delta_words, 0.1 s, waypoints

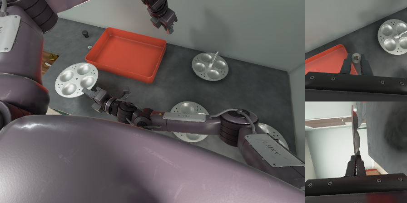R -274 492 284, -87 9 49, 8 100 -4, 2. L 72 407 556, 38 87 33, 65 0 -76, 20. Base. Camera 1367, 0 90 44, 100 0 0

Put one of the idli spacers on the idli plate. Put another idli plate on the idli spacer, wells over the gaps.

R up 1 tipaway 0 close 1 L right 0 tipaway 0 close 20 B500503495
